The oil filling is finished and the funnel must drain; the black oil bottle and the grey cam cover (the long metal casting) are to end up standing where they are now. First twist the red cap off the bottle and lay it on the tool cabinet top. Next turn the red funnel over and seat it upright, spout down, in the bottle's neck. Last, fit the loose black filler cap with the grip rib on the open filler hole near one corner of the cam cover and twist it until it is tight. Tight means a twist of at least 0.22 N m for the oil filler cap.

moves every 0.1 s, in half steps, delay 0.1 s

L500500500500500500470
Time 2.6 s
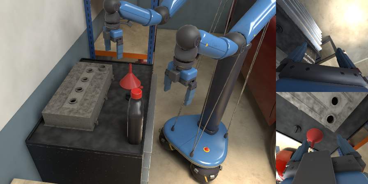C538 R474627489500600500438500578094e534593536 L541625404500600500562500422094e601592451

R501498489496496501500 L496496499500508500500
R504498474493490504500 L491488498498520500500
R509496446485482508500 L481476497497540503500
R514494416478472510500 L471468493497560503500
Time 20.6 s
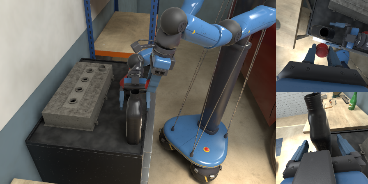C538 R502642406500538407400499499094e549622523 L515609396479598500498499600038e587576443

R494514572534486527460
R490528567548482533460
R487536561555480540460
R490534556562480540500
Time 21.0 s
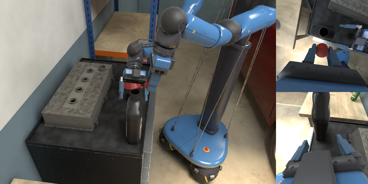C538 R500645421499562421403479486094e550628529 L515609397479598500498499600038e587576443

R492530556566482539460
R493524555568484538473
R494520557570488538500
R497512561570492538500
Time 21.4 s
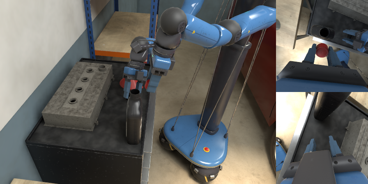C538 R498652434484589457415465460046e550623523 L514609397479598500498499600038e587576443

R500508564568494538500 L501500504
R500506566568496538500 L503506518502502493500
R502502565568498538500 L504516538505508488500
R505498567566498539500 L502528564510514481500
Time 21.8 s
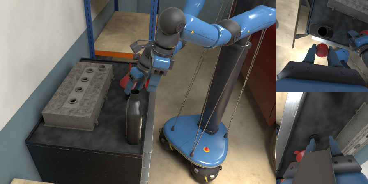C538 R497654448458591502427468440046e557619516 L515610399482598502499498600038e587577443

R507496566564498539500 L498540583511520479500
R509492566562498540500 L487548588508524483500
R511488565562498540500 L478558582505528488500
R511486565562500540500 L475568570503526495500
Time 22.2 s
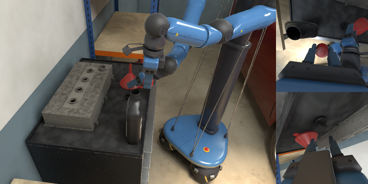C538 R499653464432560542437480425046e567622514 L512622419498599511518490598038e581579452

R512484563560500540500 L473574556498524500500
R515484560557500539500 L474584544493522504500
R516484554553500538500 L473586534489518507500
R513488542543500530500 L475592523487518507500
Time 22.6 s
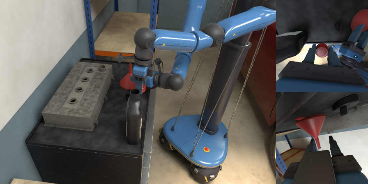C538 R501650476421521558440493420046e571627517 L507637428498600508532494594038e580586458

R511492526530500519500 L476594519486518510500
R505496513515500511500 L479592514486516512500
L482588511488514511500
L489572505492510508500
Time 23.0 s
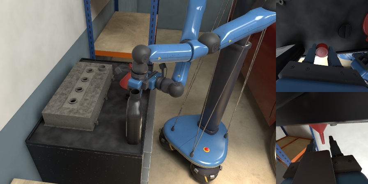C538 R502648481419500559441500419046e573632520 L502658432491600498544505590038e580598464

L495556503495504503500
L499536502
L498520500499500502520
L500510500
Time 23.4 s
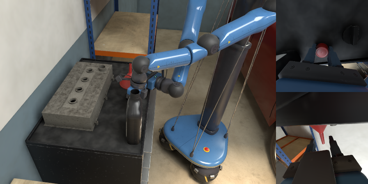C538 R502648481420500559441500420046e573631520 L501669432489599495547509588038e581600465

hold
hold
R500500500
hold
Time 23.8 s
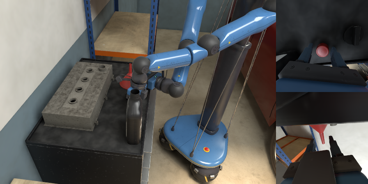C538 R502648481420500559441500420046e573631520 L500669432488599495547510588058e581601465

L503504503
L503492503
L505478503501502498500
L519458495499504494500
L542450487498508490500
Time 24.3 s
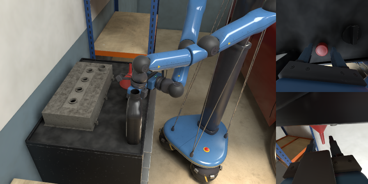C538 R502648481420500559441500420046e573632521 L501667432489599496548509587058e581602466

L571462478500514485500
L591478469506518484500
L598498454513518486500
L596510440516518492500
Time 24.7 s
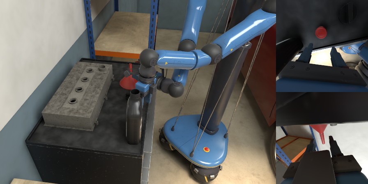C538 R502648481420500559441500420046e573632520 L517659427498600498558503582058e590615462

L585518422516516500500
L574522411516510504500
L562522404510502506500
L550520398501494506500
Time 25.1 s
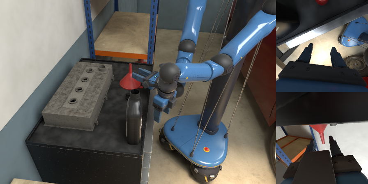C538 R502648481420500559441500420046e573632521 L535663409498599510565494575058e600617450

L544520396495486505500
L539522393491480504500
L538524391487478505500
L536522392484478508500
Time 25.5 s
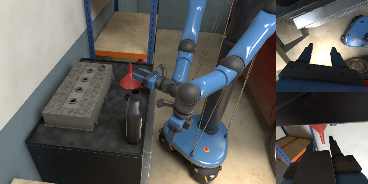C538 R502648481420500559441500420046e573632521 L544667389494600507558498581058e604613442

L530516414485484506500
L519508444489490505500
L508502473
L502500493496498501500
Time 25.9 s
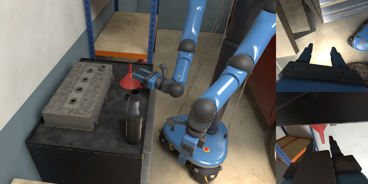C538 R503648480420500559441500420046e573632521 L550671371489599497548508587058e607607435

hold
hold
R488500511
R472502521
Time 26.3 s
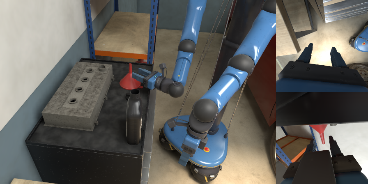C538 R502648481420500559441500420046e573632521 L550671370488599495547510588058e608608435

R460504531
R454502537
R460502531
R474500521500500500460
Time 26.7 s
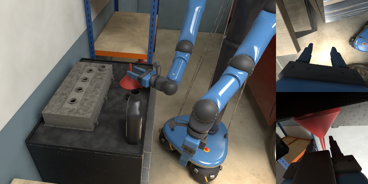C538 R493649488420500560440500420046e569636526 L550671370488599495547510588058e608608435

R490498509500500500460
R499498502500500500460
hold
R500500500500500500460
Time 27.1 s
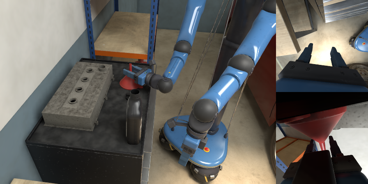C538 R491649489420501560440500420041e569636527 L550671370488599495547510588058e608608435

hold
hold
hold
R500500500
R500490500498500500500
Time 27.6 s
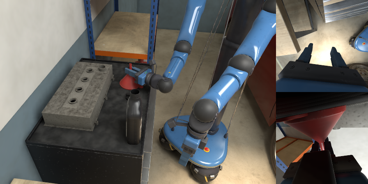C538 R491649489420500560440500420018e569636527 L551671370488599495547510588058e608608435

R500476494495498503500
R499460480482494511500
R499448463468490519500
R499446449453484526500
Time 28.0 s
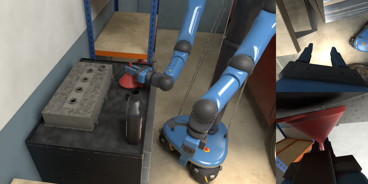C538 R491644487418501558442493419018e569636527 L550671370489599495547510588058e608608435

R499450438443480529500
R495452431437478528500
R494452429435478527500
R495454431434478523500
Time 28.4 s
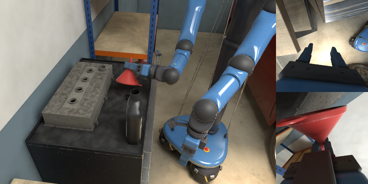C538 R490633474411505545459449424018e570633523 L550671370488599495547510588058e608608435

R496454429431476522500
R496456427431476520500
R496454427432476515500
R498456428431474513500
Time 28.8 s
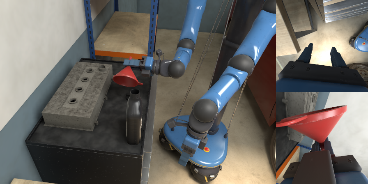C538 R489623458403508525481412456018e571629519 L550671370488599495547510588058e608608435

R500456426431474511500
R501458423430474508500
R503458421429472504500
R504458420430470499500
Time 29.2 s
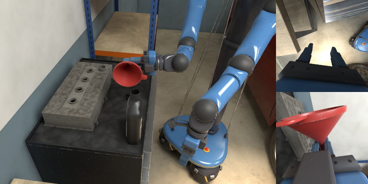C538 R489613442400508502493400506018e571625515 L550671370488599495547510588058e608608435

R507460422429470495500
R509464423432470493500
R510470425435468488500
R512472427436466483500
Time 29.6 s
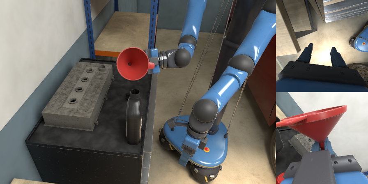C538 R490605424403505477483417553018e570621512 L550671370488599495547510588058e608608435

R514478426437466479500
R516486426440466476500
R519492427443466471500
R520500431448466468500
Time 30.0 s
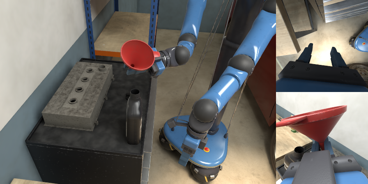C538 R494600408412502452457454578018e569618510 L550671370488599495547510588058e608608435

R519504437453468469500
R515506455464476474500
R512506472479484483500
R505504486490492492500
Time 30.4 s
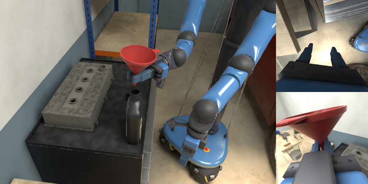C538 R498600394425500433434494575018e567614508 L550671370488599495547510588058e608608435

hold
hold
hold
R500508502
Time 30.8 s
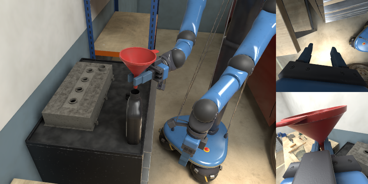C538 R498600393428499431431500572018e567613508 L550671370488599495547510588058e608608435

R500518500
R498530500
R498536500
R498532500
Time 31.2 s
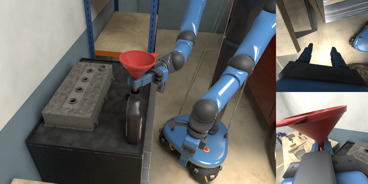C538 R498604393428499431431500572018e567614508 L550671370488599495547510588058e608608435

R498522500500500500540
R500512500500500498540
R500502502500500500540
R500498502500500500540
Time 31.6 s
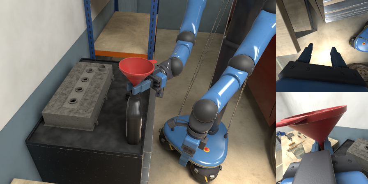C538 R498610393428500431431500572022e567614509 L550671370488599495547510588058e608608435

R500498500500500500540
R500498500500500500540
R502498500500500500529
hold
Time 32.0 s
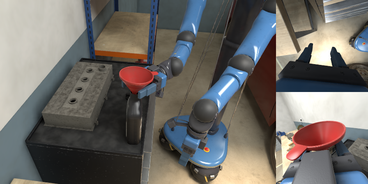C538 R498610393428500431431500572080e566614509 L550671370488599495547510588058e608608435

hold
hold
R501500504
R509500512
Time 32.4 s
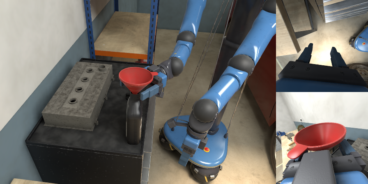C538 R498610393428500431431500572094e567614509 L550671370488599495547510588058e608608435

R522502523
R541506539
R549508556501504496500
R538516569500512484500
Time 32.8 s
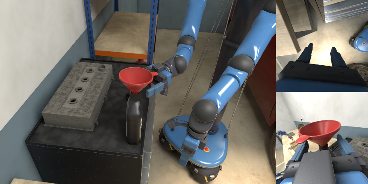C538 R504611399428500431431500572094e570623513 L550671370489599495547510588058e608608435

R517528576499520471460
R487542580501530454460
R464552579503538437460
R456560577509540430500
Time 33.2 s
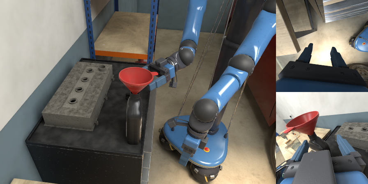C538 R504619418419527447451520585083e573631520 L551671370488599495547510588058e608608435

R457568575516538426460
R466574571522534426464
R475578570527528427500
R483580572529522427500
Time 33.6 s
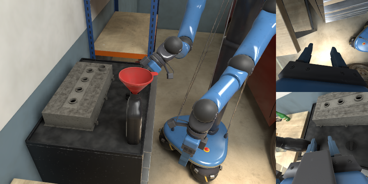C538 R497634431433569471483523596033e566625517 L550671370488599495547510588058e608608435

R490578575526518425500
R497574577522514426500
R503566576520512431500
R507546560515508447500
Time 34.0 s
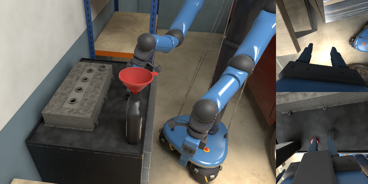C538 R496651448478597493504508600032e552616516 L550671370488599495547510588058e608608435

R506526540510506466500
R505512519504504484500
hold
hold
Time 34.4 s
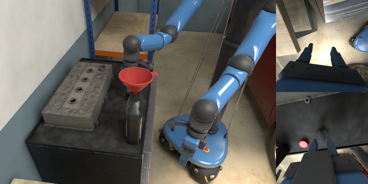C538 R497656455500600500509500600032e544611518 L550671370489599495547510588058e608608435

hold
R498512500
R499528502
R501538504
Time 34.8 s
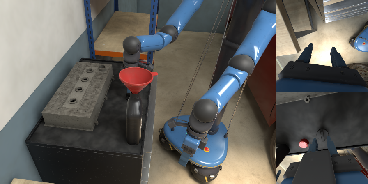C538 R497658455499600500509500600032e544611518 L550671370488599495547510588058e608608435

R500540502
R500532500
R502522500500500500468
R502510500
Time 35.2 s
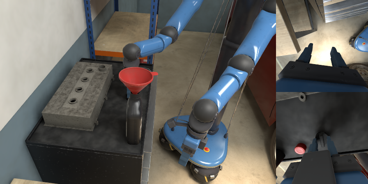C538 R497666455499600500509500600032e545613519 L550671370488599495547510588058e608608435

hold
hold
hold
hold
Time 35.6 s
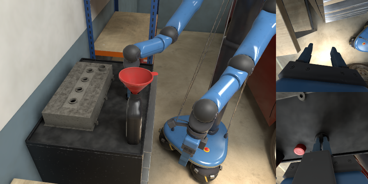C538 R497667455499600500509500600011e545613519 L550671370488599495547510588058e608608435

R499498502
R497488503500498500500
R493472506500492498500
R473444517500478498500
R452420529500464500500
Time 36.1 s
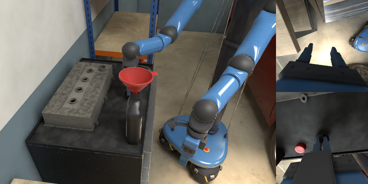C538 R494660457500600500500500600011e543611519 L550671370488599495547510588058e608608435

R431408544500450500500
R416408559499440502500
R406422569499436504500
R406442576499436504500
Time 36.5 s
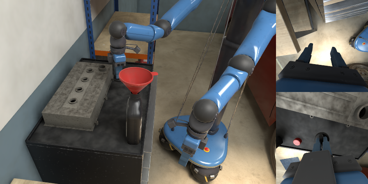C538 R479643467499600498465501594011e535605522 L550671370488599495547510588058e608608435

R413466586500438502500
R424486592502442501500
R449498577504456499500
R473500554503472497500
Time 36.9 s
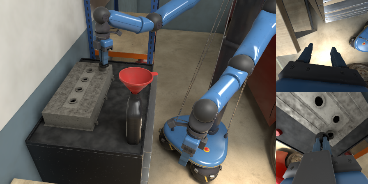C538 R461637485499600498428500569011e524600531 L550671370488599495547510588058e608608435

R490500527501486498500
hold
hold
hold
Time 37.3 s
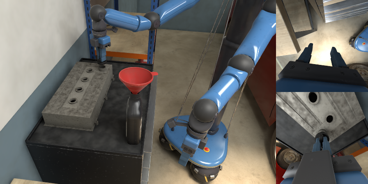C538 R458637490500600499422501562011e522600534 L550671370488599495547510588058e608608435

R499508502
R497516505
R499520504
R500522502
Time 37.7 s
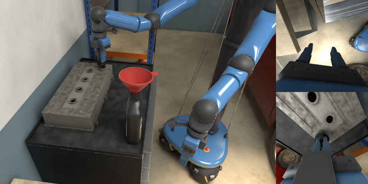C538 R458640491500600499422501562011e522600534 L550671370488599495547510588058e608608435

R500518502
R500512500
hold
hold
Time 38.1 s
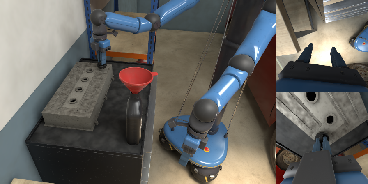C538 R458642491500600499422501562011e522601535 L551671370488599495547510588058e608608435

hold
R500504500
R500502500500500500510
R500502500500500500506
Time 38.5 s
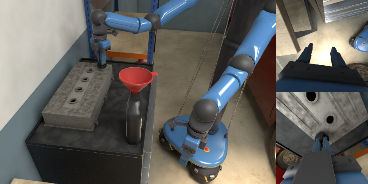C538 R458642491500600499422501562011e522602535 L551671370488599495547510588058e608608435

hold
hold
hold
hold
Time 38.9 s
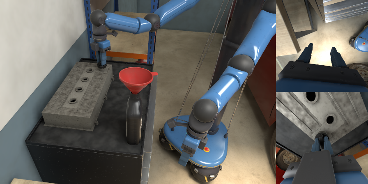C538 R458643491500600499422501562017e522602535 L550671370489599495547510588058e608608435

hold
R500496500
R500496500500506500500
R500498500500544500500
R500500500500586500500
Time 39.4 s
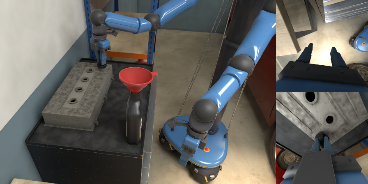C538 R458642491500600499426501567017e522602535 L550671370488599495547510588058e608608435

R500500500500604500500
R500500500500608500500
R500500500500608500497
R500500500500606500509
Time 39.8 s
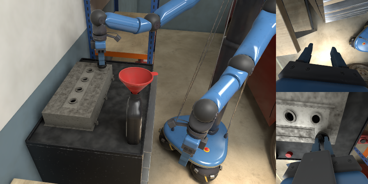C538 R458642491500600500504500600017e522602535 L550671370488599495547510588058e608608435

R500500500500606500500
R500500500500608500500
R500500502500608500500
R500500502500608500500
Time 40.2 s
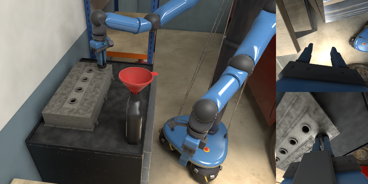C538 R458642491500600500576500566017e522601534 L550671370488599495547510588058e608608435

R500500502500608500500
R500500500500608500500
R500500500500608500500
R500500500500606502500
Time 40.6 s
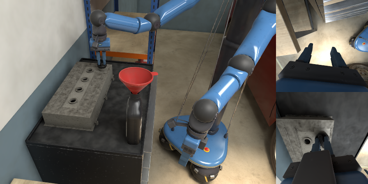C538 R458643491500600500600500500017e522601534 L550671370488599495547510588058e608608435

R500500502500608502500
R500500502500600500540
R500500502500562500540
R500500500500522500540
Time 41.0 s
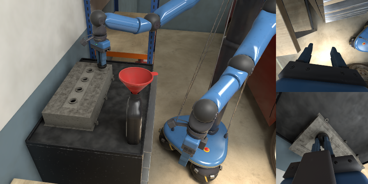C538 R458643491500600500573500432017e522601534 L550671370488599495547510588058e608608435

R500500500500504500540
R500498500500500500540
R500498502500498500530
hold
